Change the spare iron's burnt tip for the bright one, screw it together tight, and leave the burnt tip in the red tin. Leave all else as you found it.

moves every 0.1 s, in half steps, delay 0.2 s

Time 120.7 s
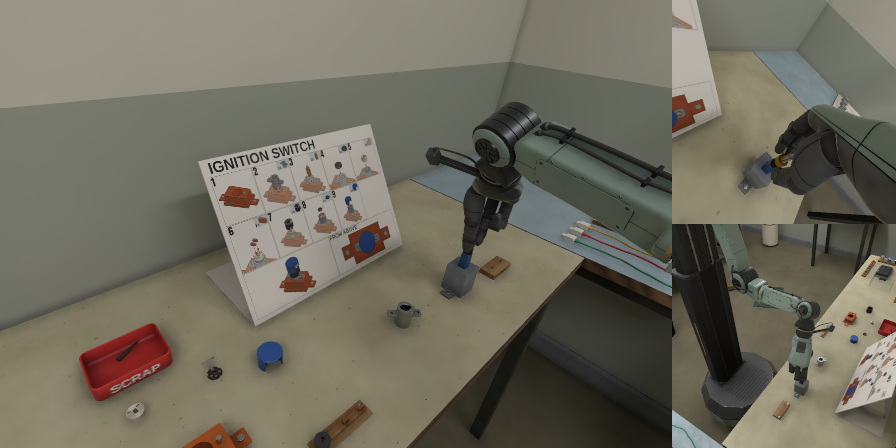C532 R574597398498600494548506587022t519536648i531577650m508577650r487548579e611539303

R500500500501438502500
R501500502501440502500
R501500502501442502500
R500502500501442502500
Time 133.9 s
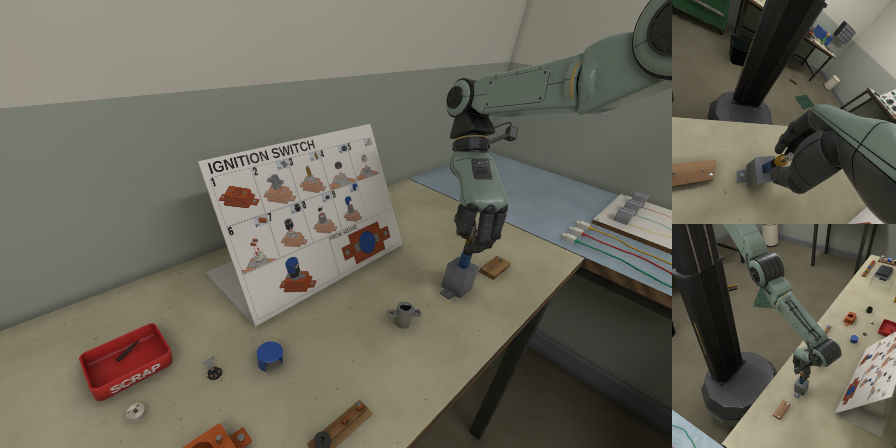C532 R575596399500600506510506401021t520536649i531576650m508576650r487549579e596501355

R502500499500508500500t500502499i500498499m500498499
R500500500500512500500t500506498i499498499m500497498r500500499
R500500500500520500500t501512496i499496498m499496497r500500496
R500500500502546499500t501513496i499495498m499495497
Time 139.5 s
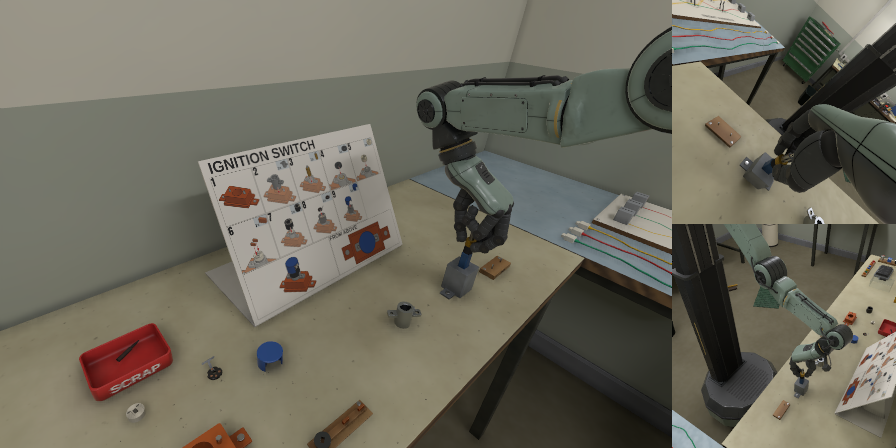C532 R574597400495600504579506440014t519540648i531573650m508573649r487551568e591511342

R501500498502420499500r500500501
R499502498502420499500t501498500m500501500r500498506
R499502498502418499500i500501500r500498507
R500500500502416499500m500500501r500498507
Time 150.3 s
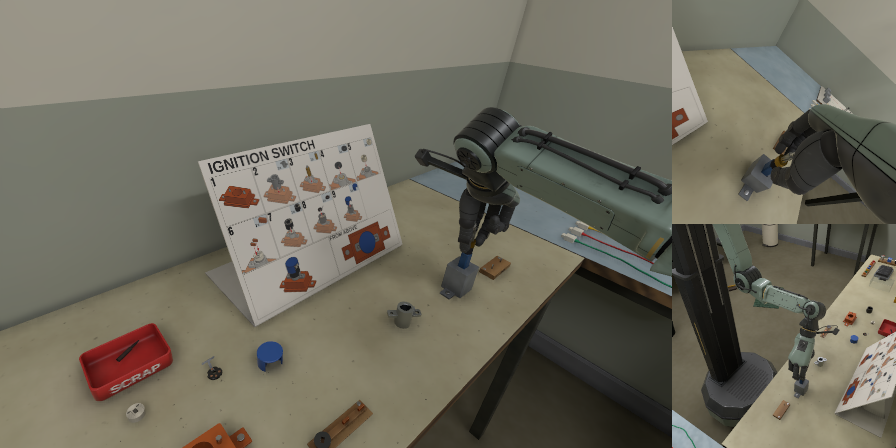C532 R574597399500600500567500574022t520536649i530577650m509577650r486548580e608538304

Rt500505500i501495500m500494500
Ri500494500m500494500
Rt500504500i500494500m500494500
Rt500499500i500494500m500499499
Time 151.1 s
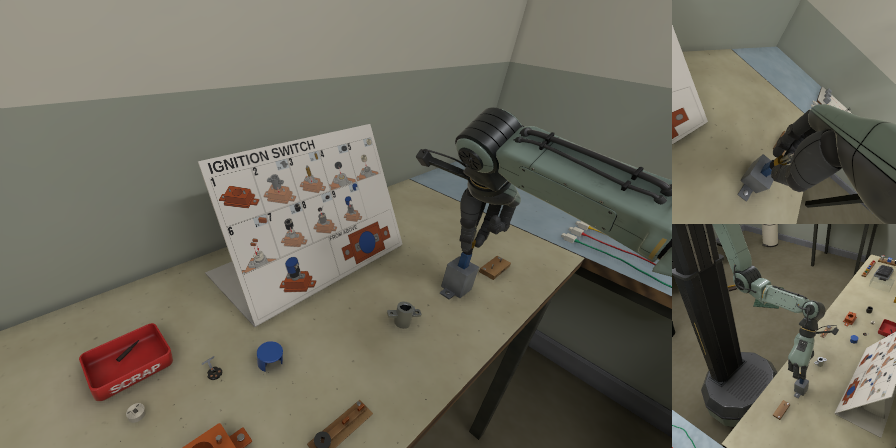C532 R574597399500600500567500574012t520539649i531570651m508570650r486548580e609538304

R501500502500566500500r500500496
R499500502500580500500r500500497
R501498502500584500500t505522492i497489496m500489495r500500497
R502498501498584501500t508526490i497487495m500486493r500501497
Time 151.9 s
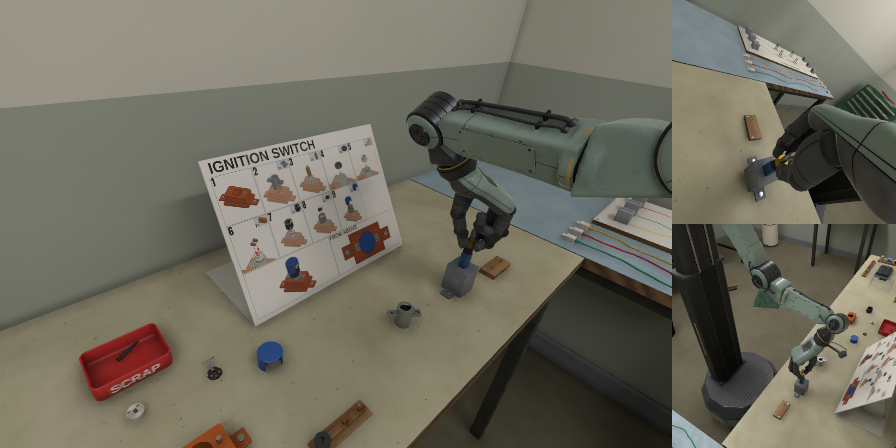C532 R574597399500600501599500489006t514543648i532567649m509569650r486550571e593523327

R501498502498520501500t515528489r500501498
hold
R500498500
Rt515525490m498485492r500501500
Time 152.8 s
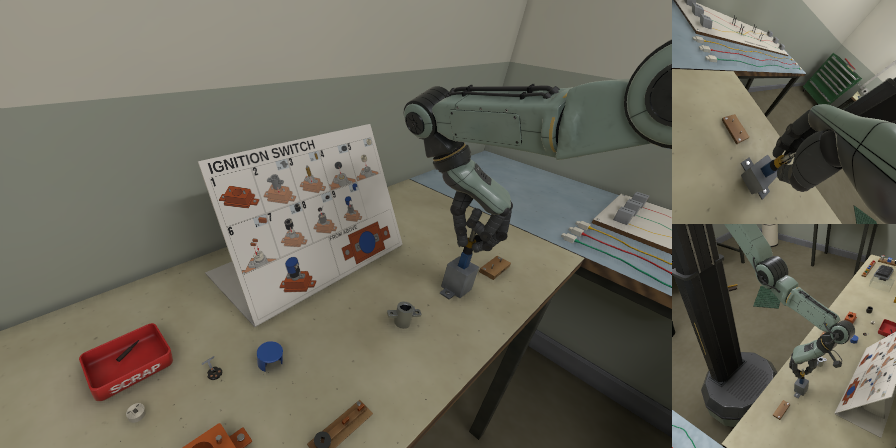C532 R575597399500600500592500462008t511542648i532568650m510570651r486551568e589513338

R498500501501492502500t501499500i500502500m500502500
R500500500500476500500t503495500i500506500m500506499r500500502
R500500500500456500500t506490501i500511500m499510499r500499506
R499500498500446500500t506489501i499512500m499512499r500499506
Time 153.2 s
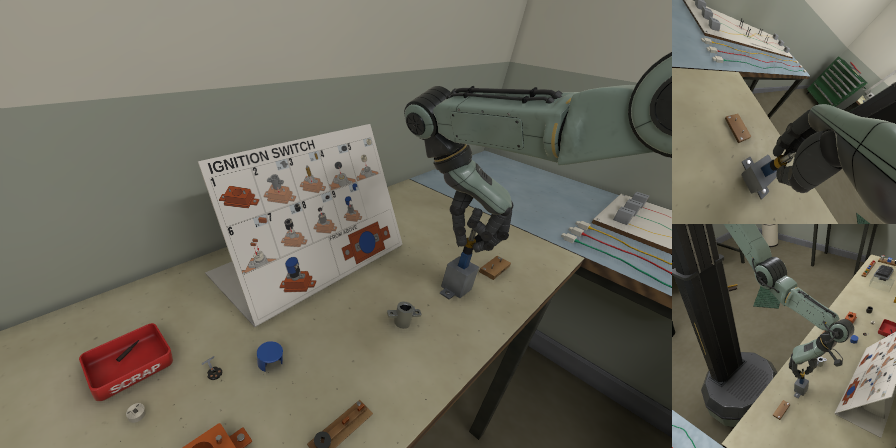C532 R574597399500600500595500468012t512540648i532570650m510572651r486551568e589515337

R499500498502444499500t504489501i499511500m499510500r500499507
R501492498502458499500t502490500i499510500m499509500r500499506
R501482498502478499500t501489500i500510500m500509500r500499505
R500470500504486501500t501489500i500510500m500510500
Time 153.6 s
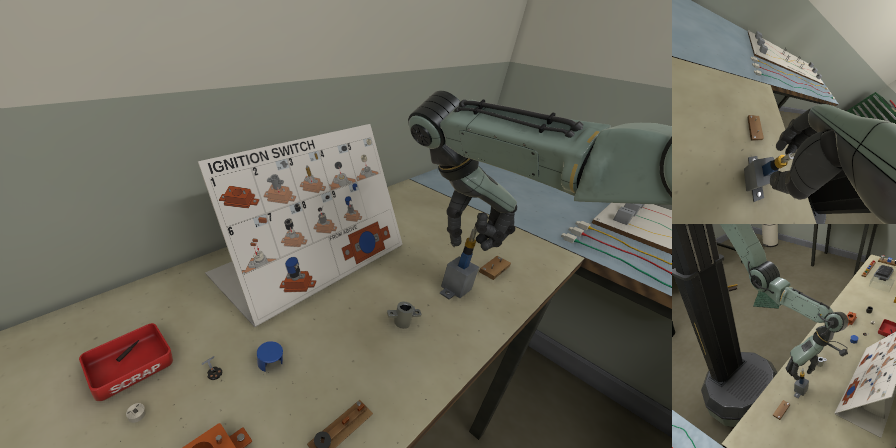C532 R574597399500600500600500507039t518527649i531584650m508586650r487549576e594525325

R500460500511484501500t501489500i500511500m500510500
R501450496518480503500m500507500
R504444491520476505500
R511450478522478506500
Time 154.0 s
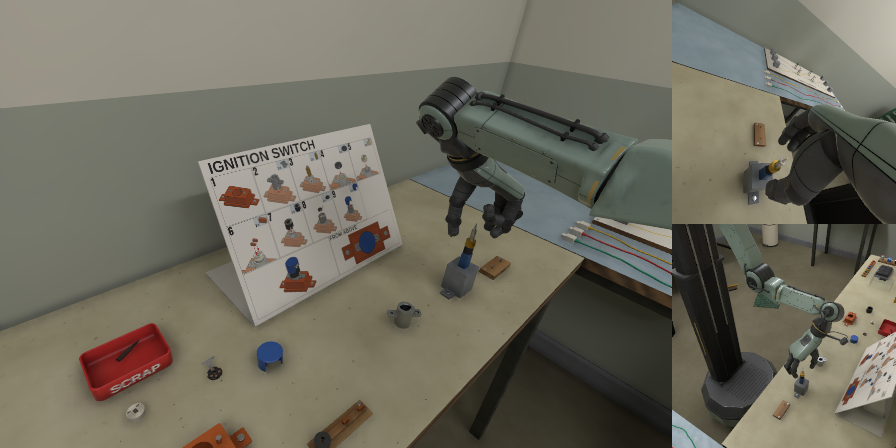C532 R574589399499600505598500521065t519514649i531598650m508598650r487548579e597530318

R516462462523484508500
R523470448525488509500
R529472440527490509500
R527476441524492510500
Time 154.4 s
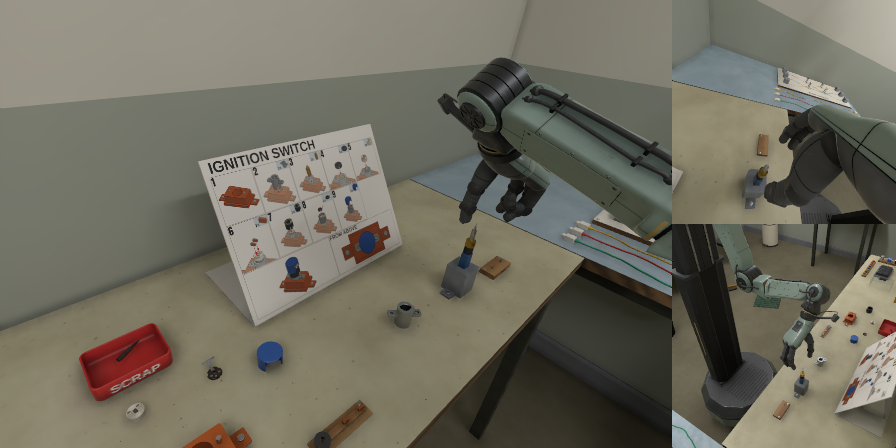C532 R577578394491597522594501535069t519512649i531600650m508600650r487548579e607537304

R521484455517496508500
R511492474512498505500
hold
R500502500
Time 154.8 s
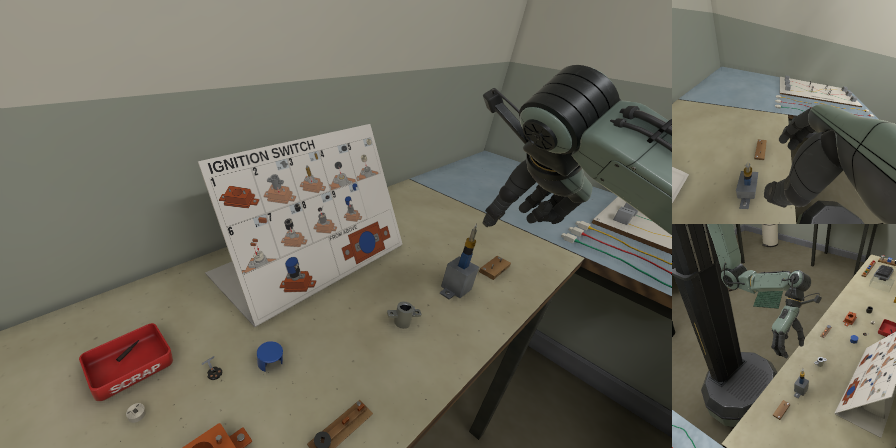C532 R581573383484592536592500540069t519512649i531600650m508600650r487548579e620542287

hold
hold
hold
hold
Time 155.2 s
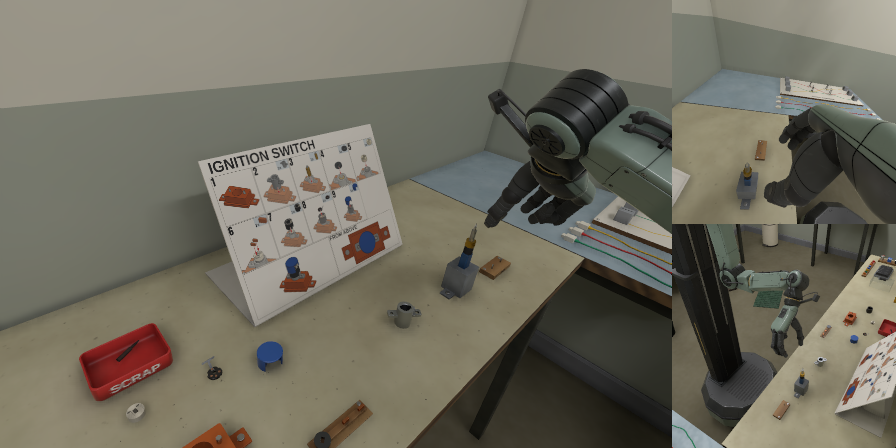C532 R581573383483591537591500540069t519512649i531600650m508600650r487548579e622543284

hold
hold
hold
hold
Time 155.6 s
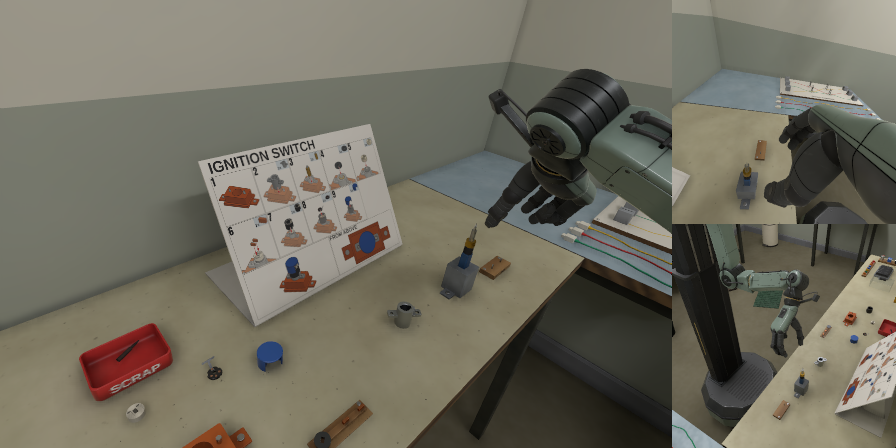C532 R582573383483591537591500540069t519512649i531600650m508600650r487548579e622543284

hold
hold
hold
hold
hold
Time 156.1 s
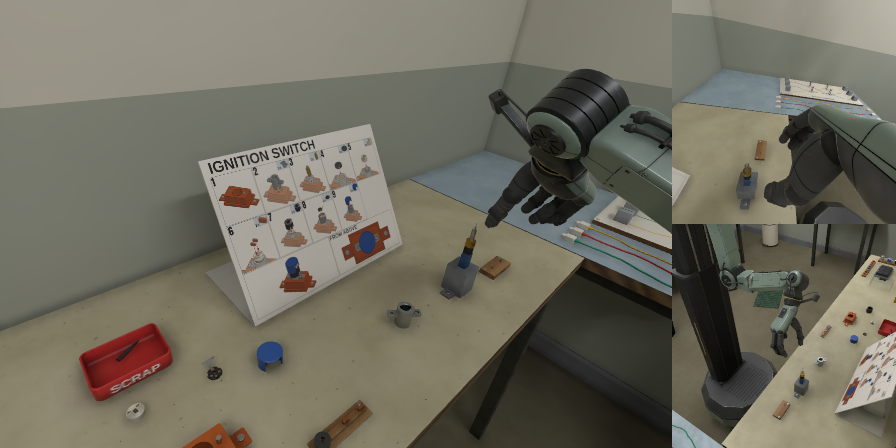C532 R582573383483591537591500540069t519512649i531600650m508600650r487548579e622543285

hold
hold
hold
hold
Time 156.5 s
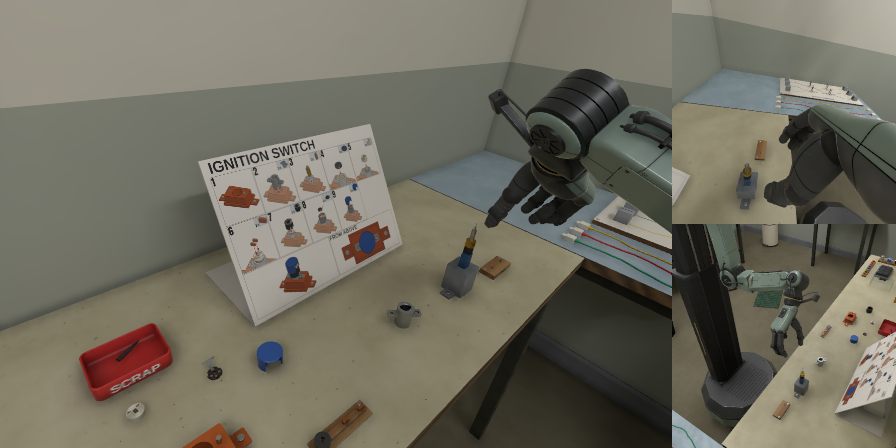C532 R582573383483591537591500540069t519512649i531600650m508600650r487548579e622543285

done
